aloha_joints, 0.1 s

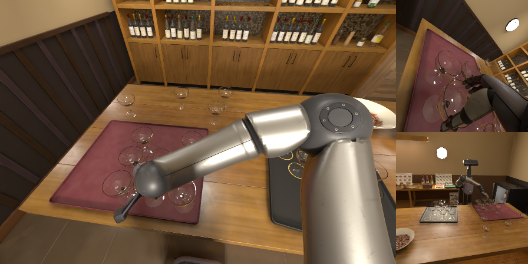R joints 124 4 74 121 -108 -50 85, 315 192 1047, 0 0 -100, 69 73 0, 81, tips 10 -7 104, 18 89 103, 3 88 103, -12 84 102. Torso joints 824. Base. Camera 131 10 1498, 68 9 -72, 13 -99 0
[2.164, 0.061, 1.285, 2.117, -1.881, -0.881, 1.476, 1.00, 0.010, -0.007, 0.104, 0.018, 0.089, 0.103, 0.003, 0.088, 0.103, -0.012, 0.084, 0.102, 0.824, 0.000, 0.000, 0.000]

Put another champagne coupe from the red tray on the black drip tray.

[2.246, 0.149, 1.404, 2.090, -1.654, -0.943, 1.309, 0.85, 0.009, 0.004, 0.106, 0.018, 0.085, 0.104, 0.003, 0.084, 0.103, -0.010, 0.080, 0.102, 0.825, 0.000, 0.000, 0.000]
